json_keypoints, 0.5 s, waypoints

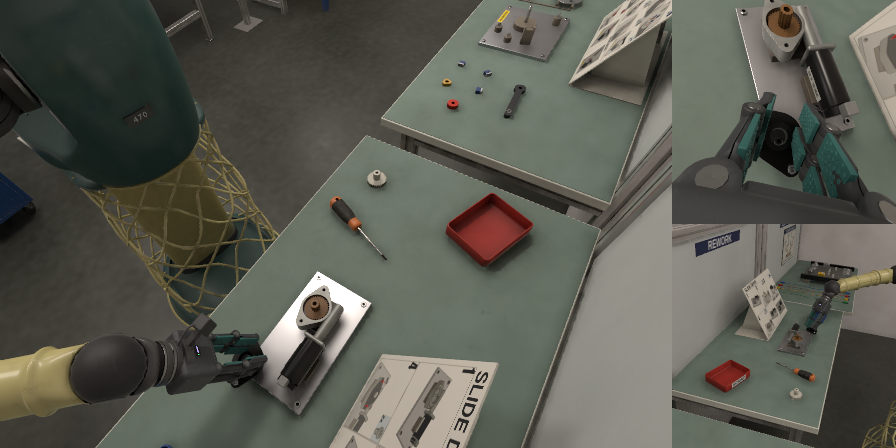R 681 -151 70, 20 58 -79, 94 -33 0, 30. Camera 960 -134 746, -44 36 -83, 71 70 -8
{"arm": {"points": [656.7, -219.8, 165.0, 656.9, -142.3, 70.0, 704.4, -158.9, 69.9]}}

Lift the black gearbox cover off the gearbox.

{"arm": {"points": [657.9, -225.2, 142.3, 671.7, -152.9, 47.0, 691.4, -159.7, 47.0]}}
